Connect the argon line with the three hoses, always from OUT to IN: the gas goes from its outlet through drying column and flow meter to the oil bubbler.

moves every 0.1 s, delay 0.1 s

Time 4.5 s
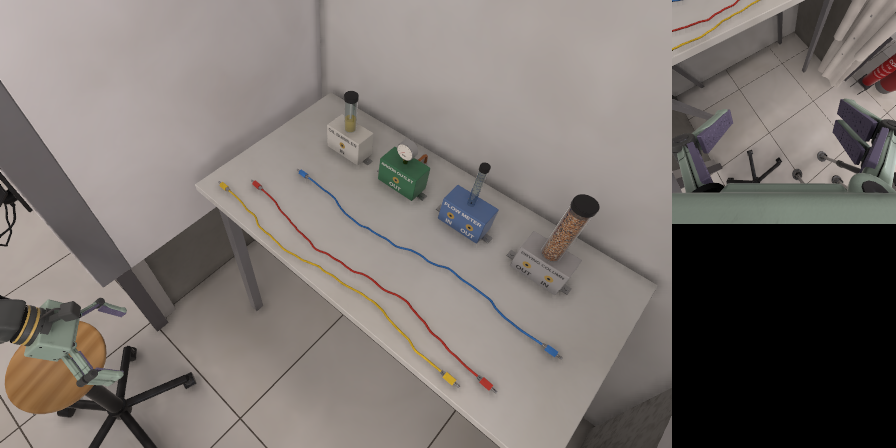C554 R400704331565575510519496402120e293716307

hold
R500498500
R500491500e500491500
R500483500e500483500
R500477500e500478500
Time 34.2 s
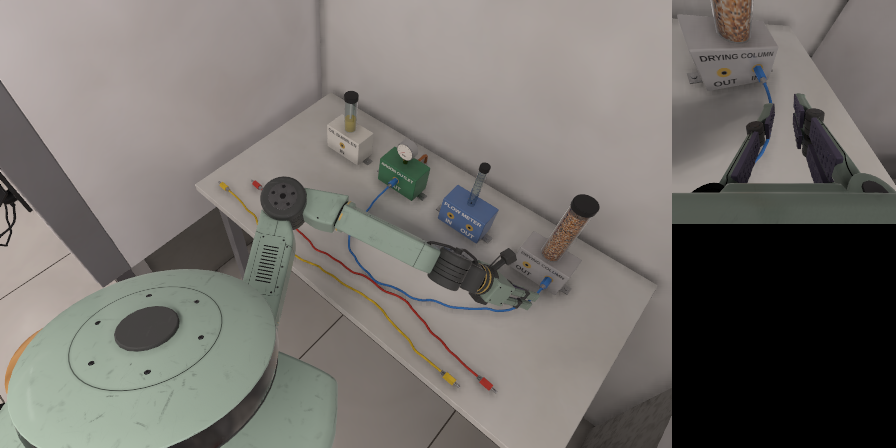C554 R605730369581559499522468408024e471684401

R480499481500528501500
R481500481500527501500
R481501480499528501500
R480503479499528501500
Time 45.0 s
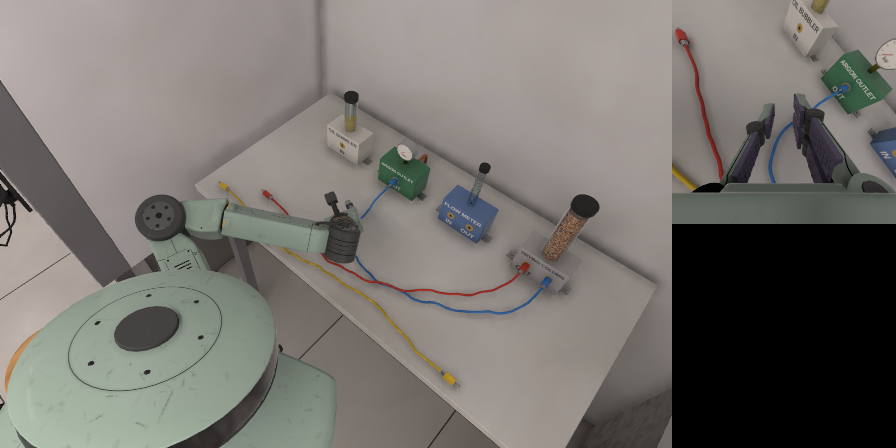C554 R500731434495560580590467530024e412683386

R441507523500476501500
R443508523500478501500
R446509522501481500500
R451511521501485500500
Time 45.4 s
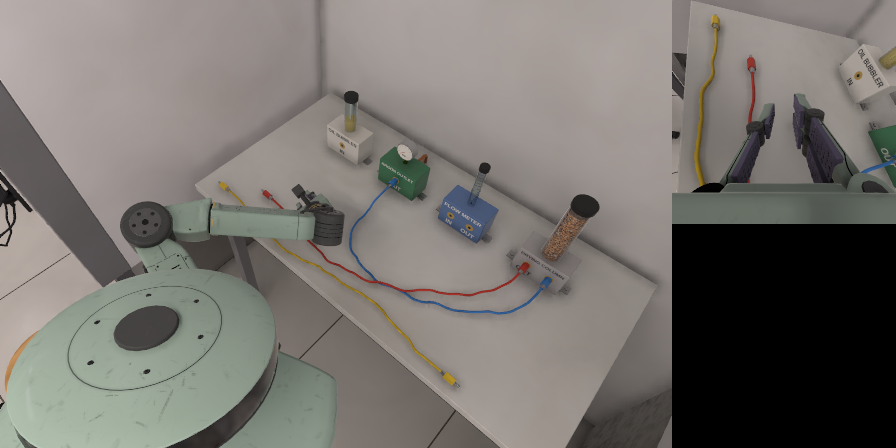C554 R474734443469560574575467558024e404685381

R461512517500491501500
R470513514500496501500e488502489
R480513511e491503492
R488511508
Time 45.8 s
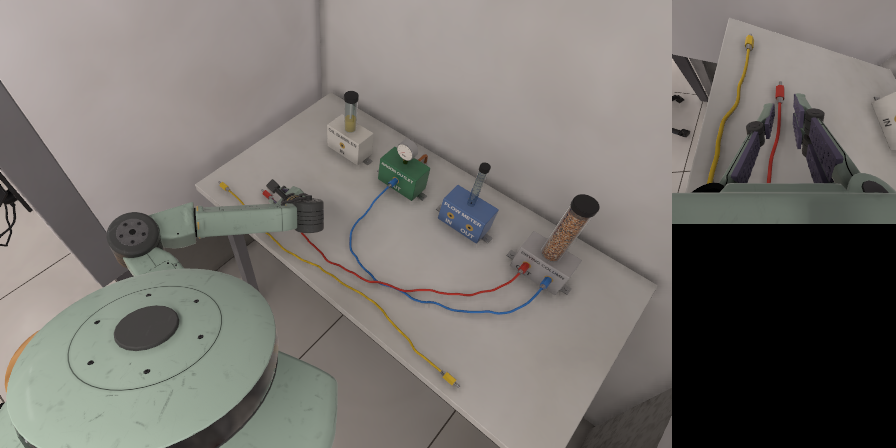C554 R458739451460559570568467566024e399687377

R495507504
hold
hold
hold
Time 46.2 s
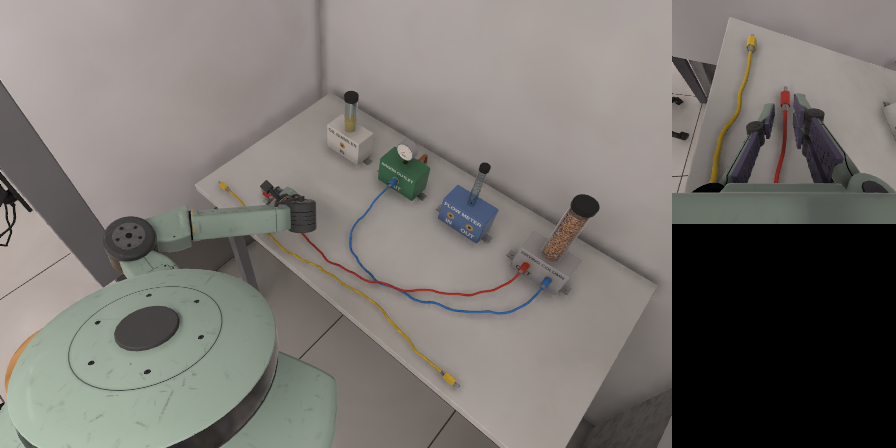C554 R456742452460559570568467566024e398689376

hold
R492507513500499499500
R486514524
R489516521
R496513511
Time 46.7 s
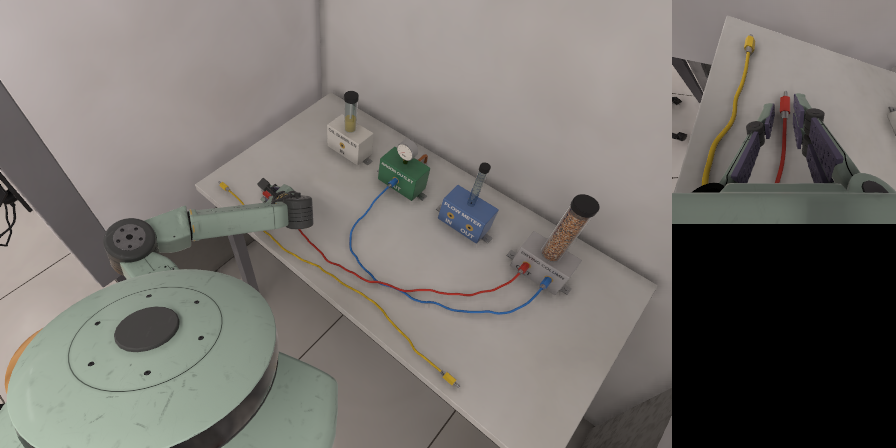C554 R453746459460560569567467567024e398692377

R500509505501501500500
R500506503
R500503501
hold
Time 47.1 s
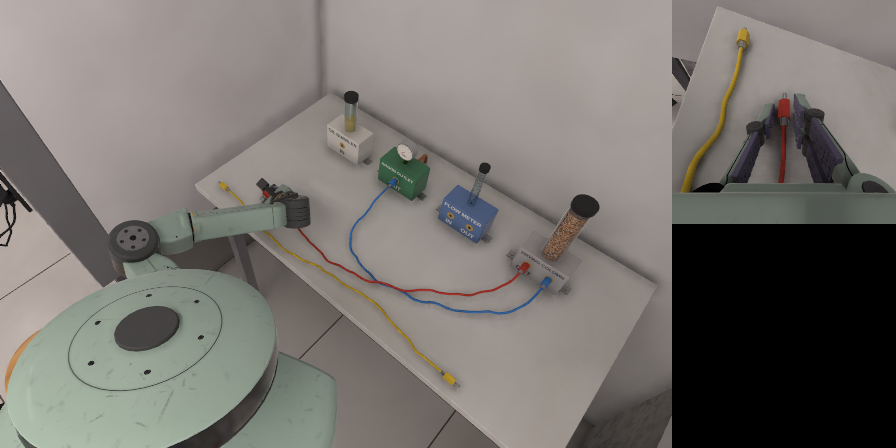C554 R452749461460559570567467566024e398694378

hold
R500501500500500500476
hold
hold
hold
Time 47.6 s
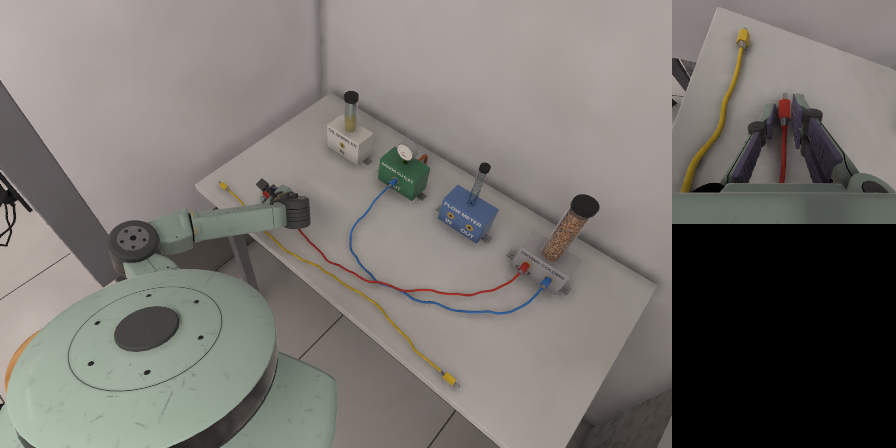C554 R452749461460559570567467566017e398694378

hold
hold
hold
hold
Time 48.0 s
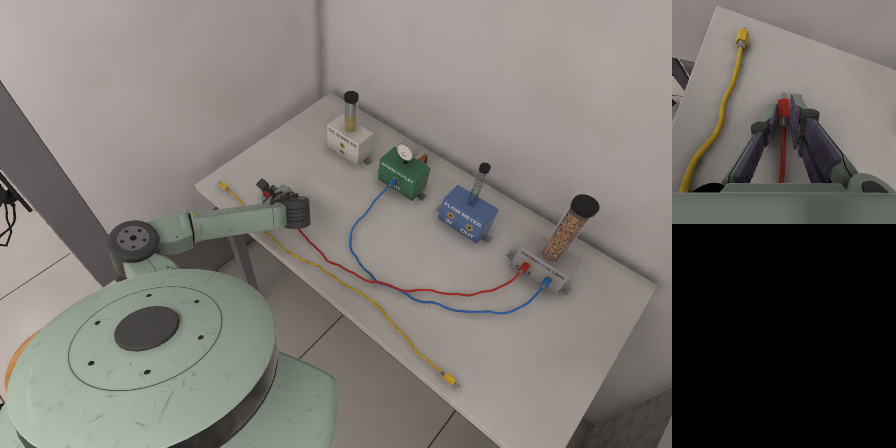C554 R452749461460559570567466566016e398694378

R502491501
R504481503
R511469506500503500500
R518462508500506500500e507480500
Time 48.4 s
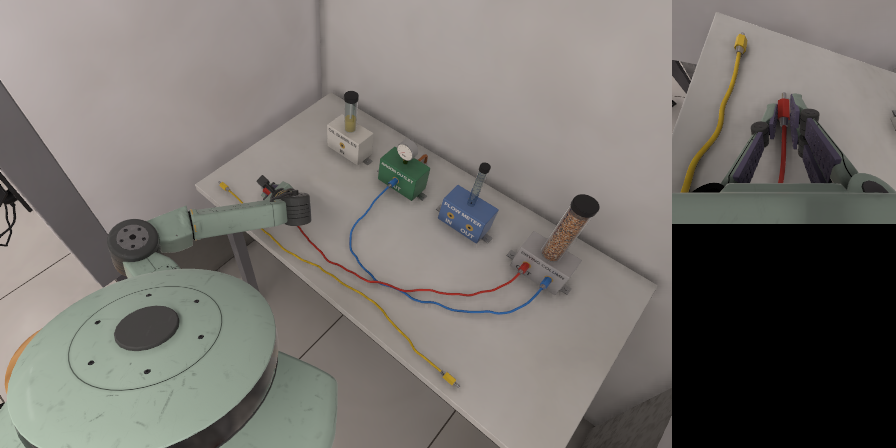C554 R454744462461559571568467566016e399690378

R527456511500511500500e507478499
R536452513500517500500e506480498
R542453513500522500500e504484497
R544455512500525500500e503488497
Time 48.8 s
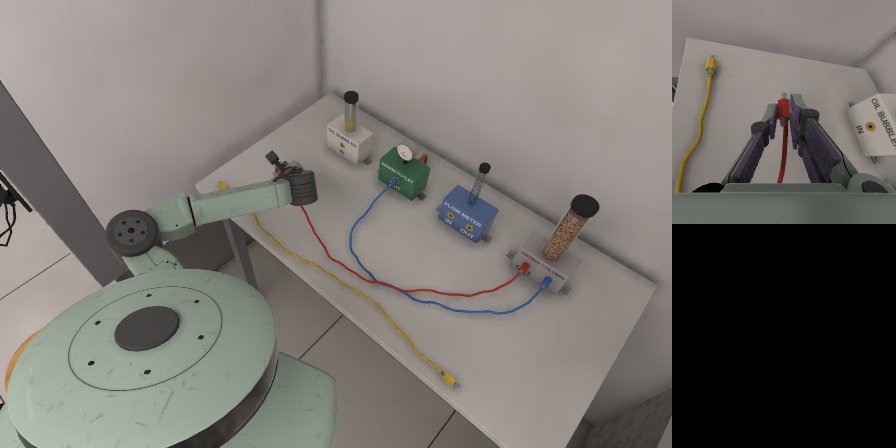C554 R467724467475559577580467551016e402682377

R547458509500527499500e502494499
R548463505501527499500e502497501
R550467501501528499500
R552470496500529500500
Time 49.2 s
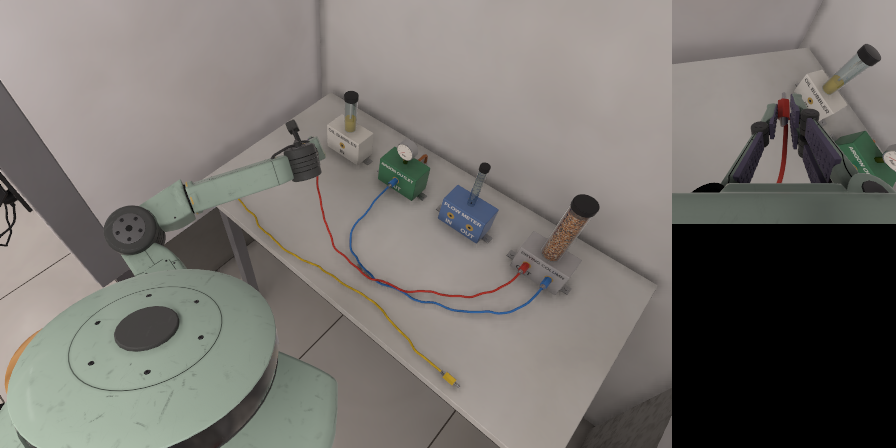C554 R488707470507559580593467516016e404679378

R553475490500529500500
R554480484500528499500
R555485478500527499500
R555491473500527499500
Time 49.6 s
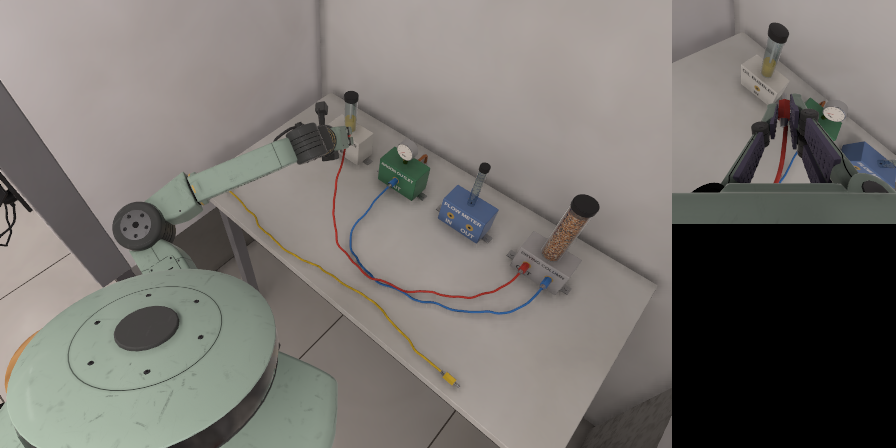C554 R511696464540560570591467476015e409681383

R554497469500525499500
R554503465500524500500
R552510462500521500500
R548517462500516500500
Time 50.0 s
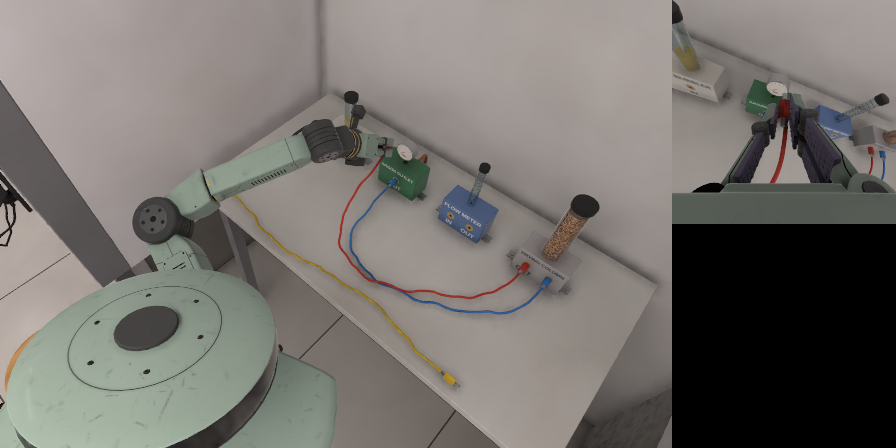C554 R535695450562559551576467444015e417686390

R546525463500509500500
R541531466
R536540470
R531547476
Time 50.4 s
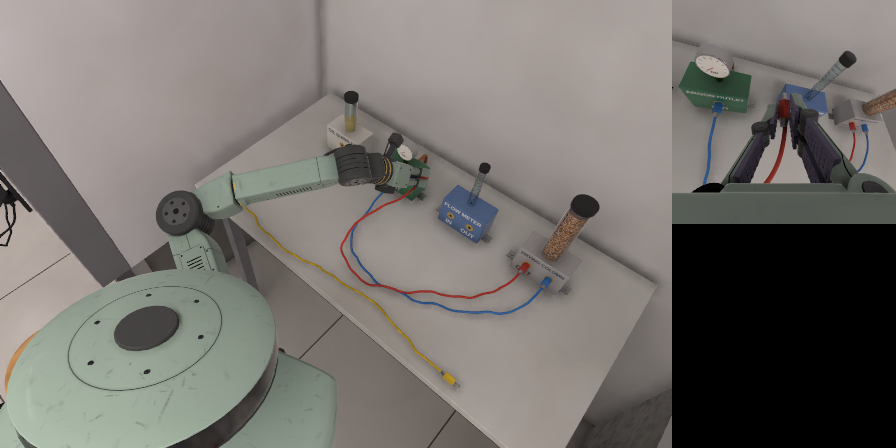C554 R555707434568559543570467436015e426688396

R524550484
R518550490
R513545496
R511538501e508520506
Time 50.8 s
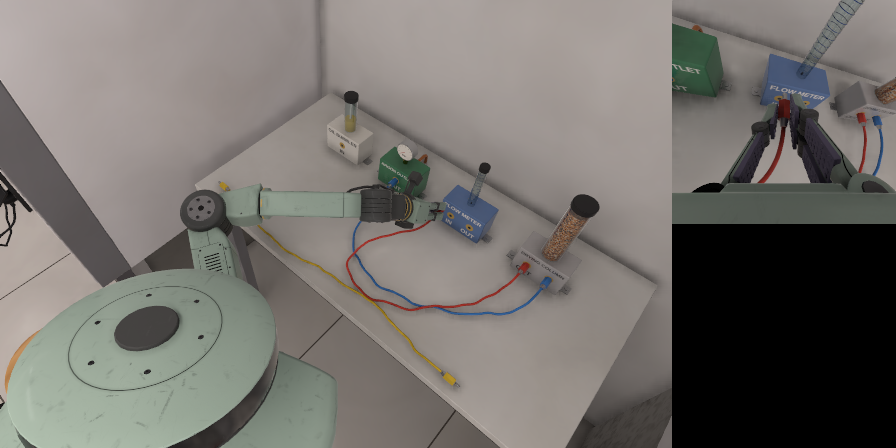C554 R565729428568559543570467436015e433698400

R508527505
R507517506
R504508504
R501502501
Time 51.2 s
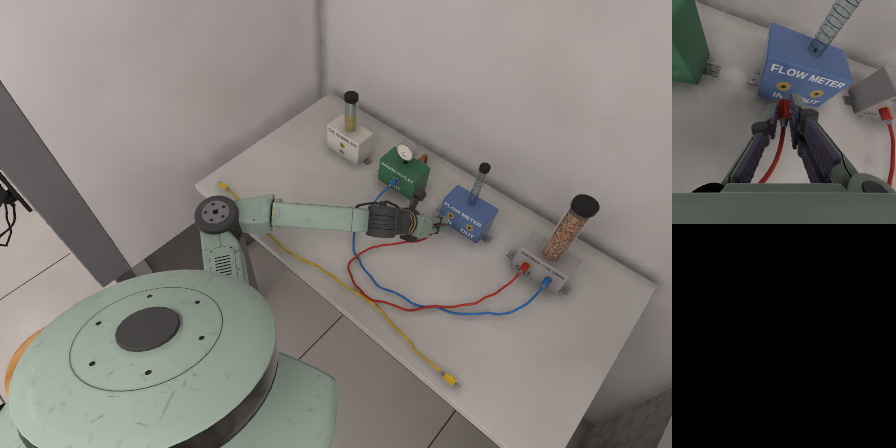C554 R568740430568560543570467436015e436703402

hold
hold
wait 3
R502500503500500499500
R505499506500499499500
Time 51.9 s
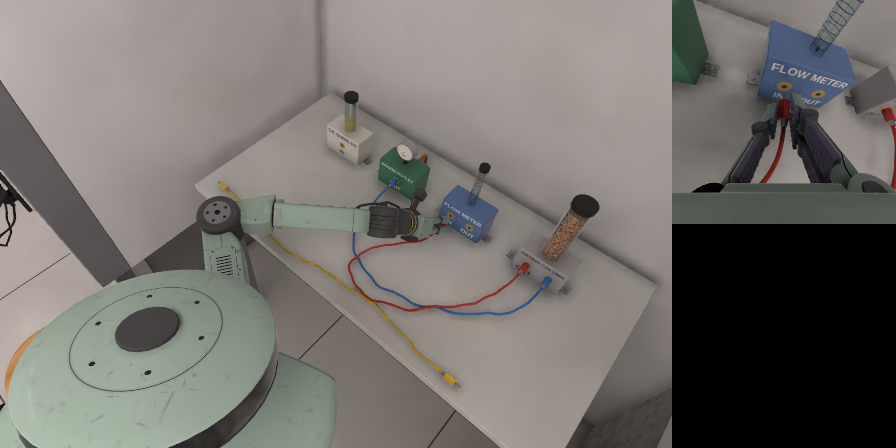C554 R569740430568559543570467436015e437704402

R507499508
R508500509500499500500
R505500506
hold
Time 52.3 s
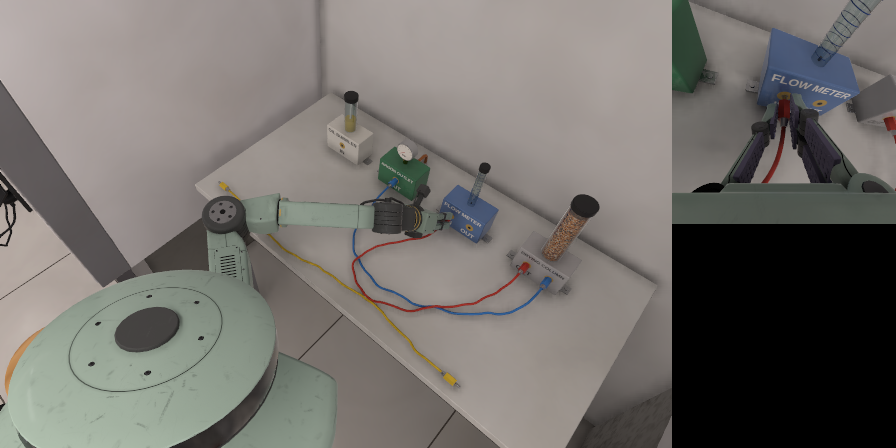C554 R571740433567559544570466437015e439704403

hold
R503500504501500499500
R505500506502499498500
R505499507
R505499508502499498500
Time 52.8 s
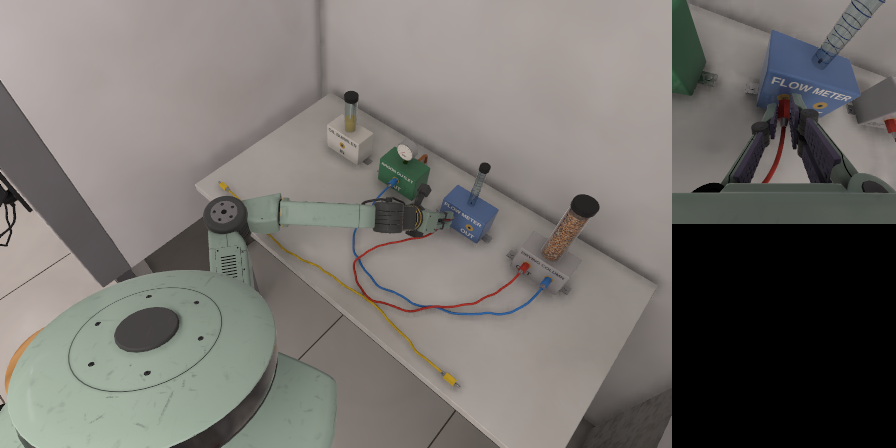C554 R572740434568559545570466437015e440704403

R505498509
R505498509
R504499507502499498500
R503499506
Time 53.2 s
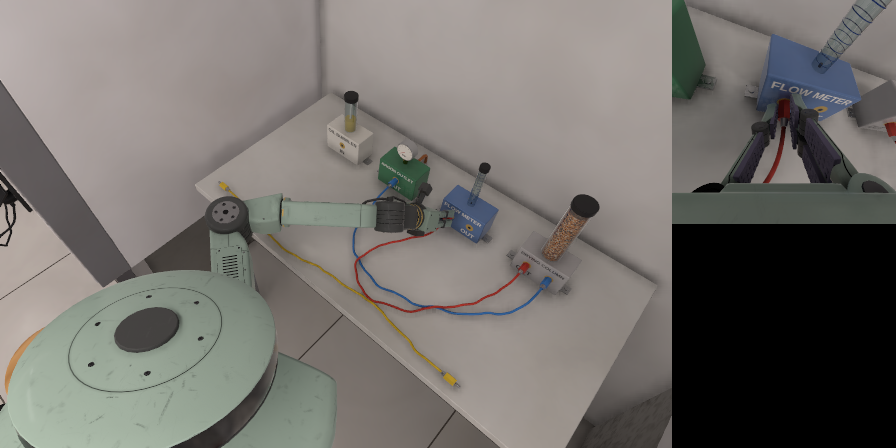C554 R573740435568558545570466437015e441705403

R502500504501500499500
R501500501500500501500
R500500500500500501500
R500501499
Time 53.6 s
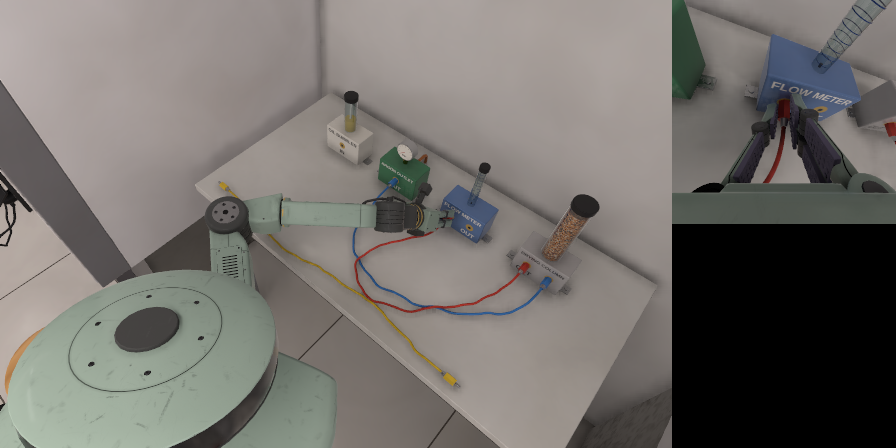C554 R573740435568559545570466437015e441704403

R500501499499501500500
hold
hold
Re501494500
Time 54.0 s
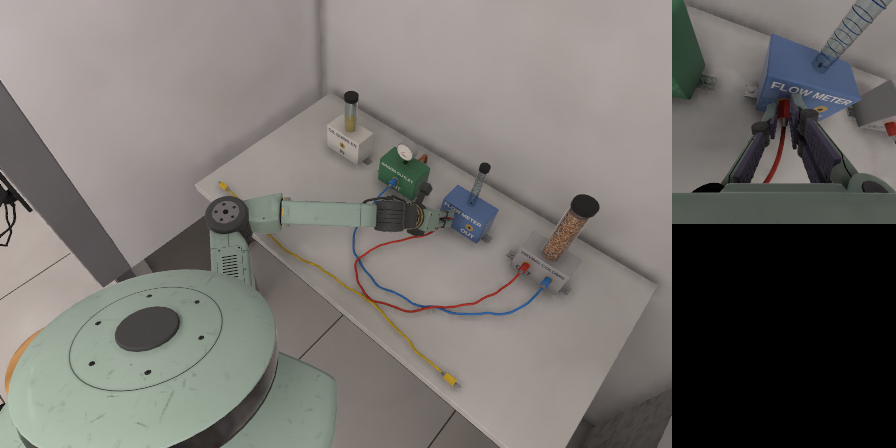C554 R573740435568558544570466437015e441705403

Re500480498
Re501468496
Re503466495
R500500499500500501500e505465494
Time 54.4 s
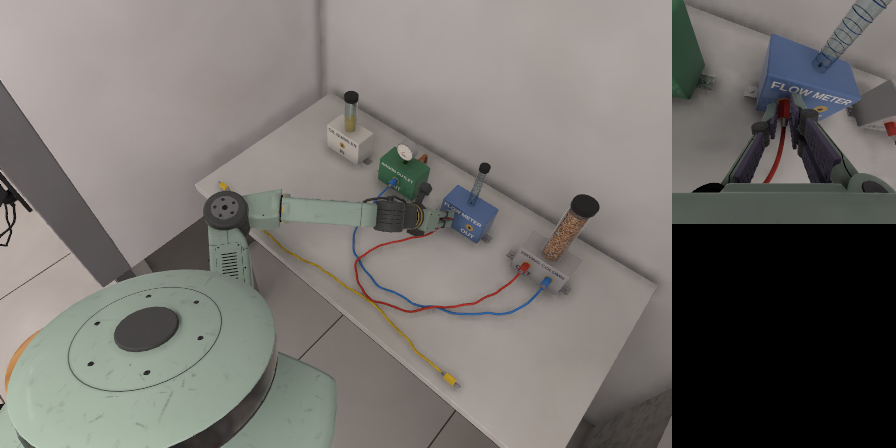C554 R573740435568558544570466437015e441694402

Re506466493
R499500499e506468492
Re504481495
hold
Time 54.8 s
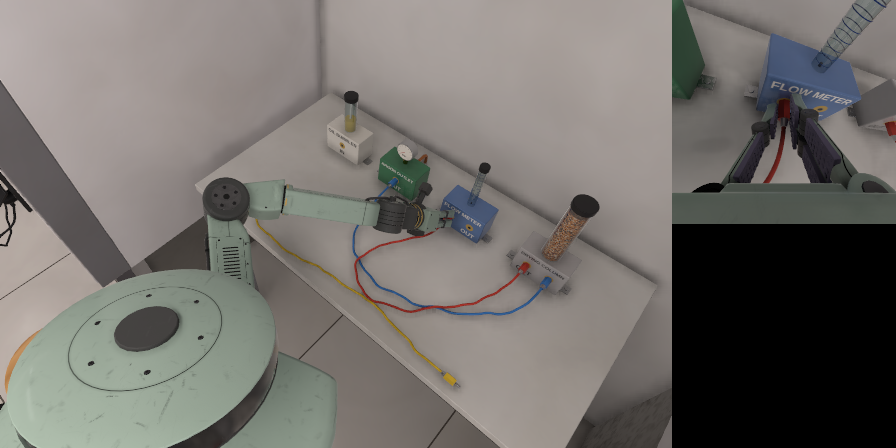C554 R573740435568559544570466437015e444682399

hold
R500500500500500500510e498504501
R499498500499500499509e496509502
R495493496e490507500
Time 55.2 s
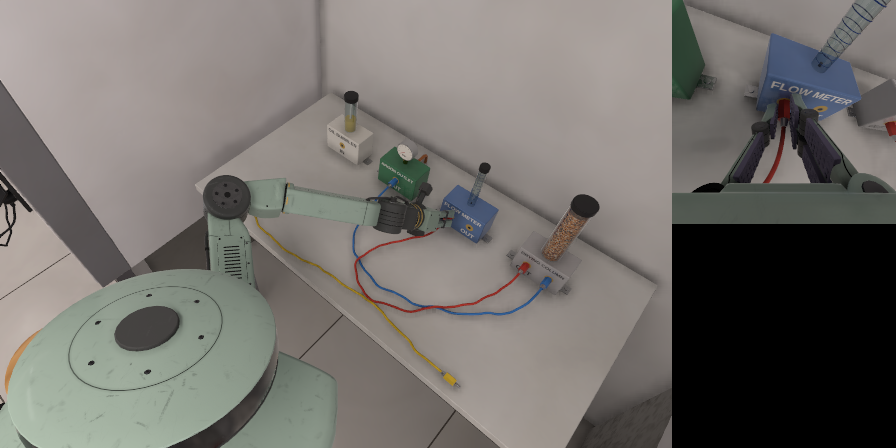C554 R573740435568558544570466437016e443684400

R491487491500501500500e487499497
R487483480500505500500e481501495
R486482469500510500500e475502493
R487485460500517500500
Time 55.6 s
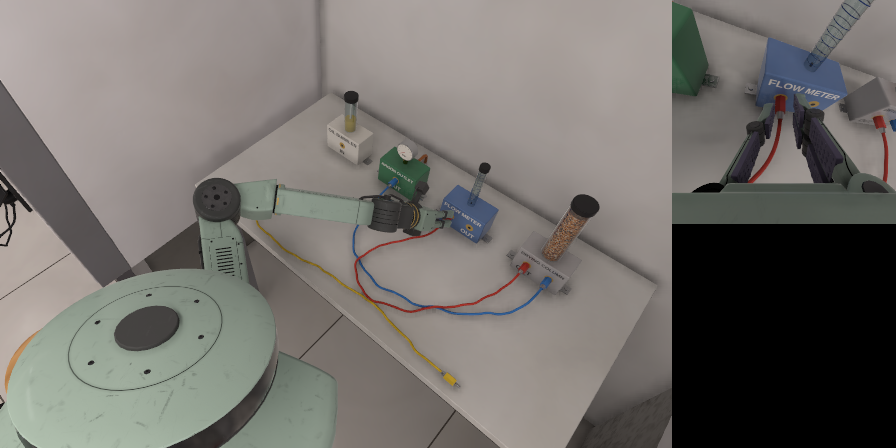C554 R568734428571558540566465434024e434685397

R490489455501522501500e475495489
R492493455501525501500e479509494
R494496458500526500500e482518498
R495497460499526500500e488527502
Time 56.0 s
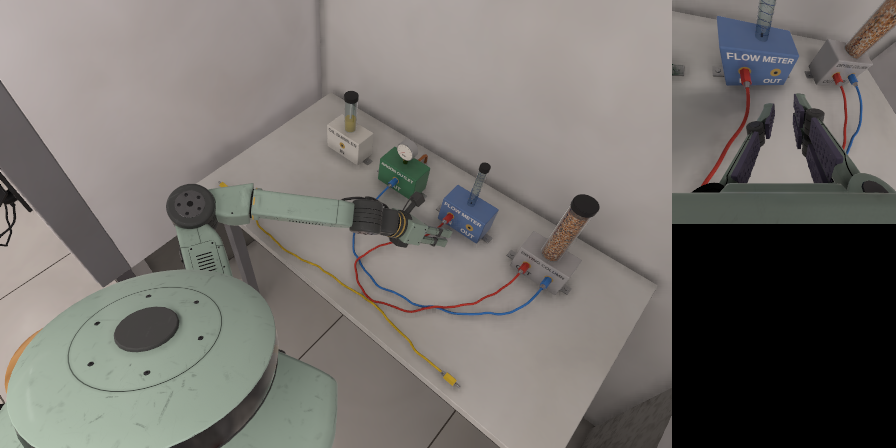C554 R564729409579559516542467415024e424687394

R495498461500526500500
R496500461500527500500
R496501463500527501500
R496501462500527500500
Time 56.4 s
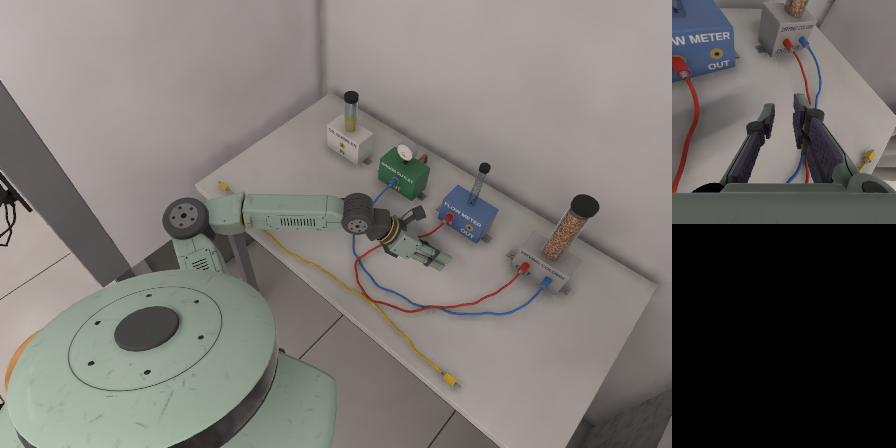C554 R561729392579559485507468406024e423702397

R497502462499527500500
R497504462499526501500
R496504460500526501500
R496506458500526500500
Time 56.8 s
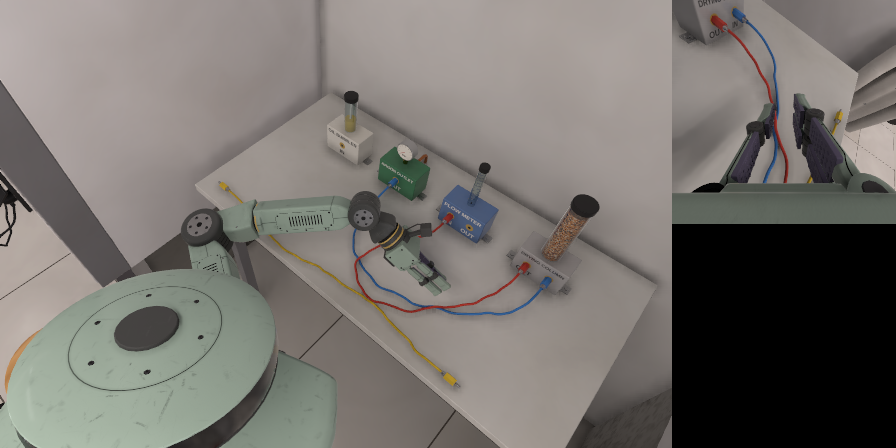C554 R559730375567560456470467410024e431714401

R497508457500525500500
R497511455500524501500
R496513455500520501500
R497515461500512501500
